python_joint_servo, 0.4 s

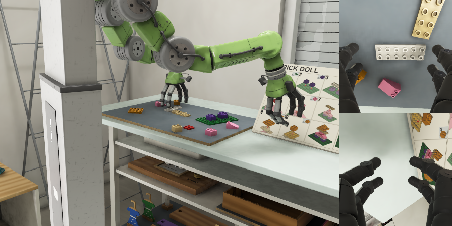R joints 10 -25 53 72 153 91 146, 523 -276 123, 40 -7 -92, 92 -4 40, 44, tips 18 -30 147, 18 30 146, -18 30 146, -18 -30 146. L joints 22 1 26 66 142 114 141, 470 357 47, 0 0 -100, -93 -36 0, 116, tips 18 66 147, 18 -66 146, -18 -66 147, -18 66 146. Torso joints 787. Base. Camera -381 -1041 416, 49 83 -25, 86 -50 2
right.servo_j([0.178, -0.429, 0.917, 1.263, 2.670, 1.595, 2.547])
right.gripper.move(0.044)
right.move_thumb(0.018, -0.030, 0.147)
right.move_index(0.018, 0.030, 0.146)
right.move_middle(-0.018, 0.030, 0.146)
right.move_ring(-0.018, -0.030, 0.146)
left.servo_j([0.389, 0.024, 0.450, 1.155, 2.482, 1.992, 2.459])
left.gripper.move(0.116)
left.move_thumb(0.018, 0.066, 0.147)
left.move_index(0.018, -0.066, 0.146)
left.move_middle(-0.018, -0.066, 0.147)
left.move_ring(-0.018, 0.066, 0.146)
torso.move(0.787)
base.move(0.000, 0.000, 0.000)

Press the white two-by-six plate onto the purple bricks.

left.servo_j([0.388, 0.013, 0.479, 1.137, 2.482, 1.993, 2.141])
left.move_ring(-0.018, 0.067, 0.146)
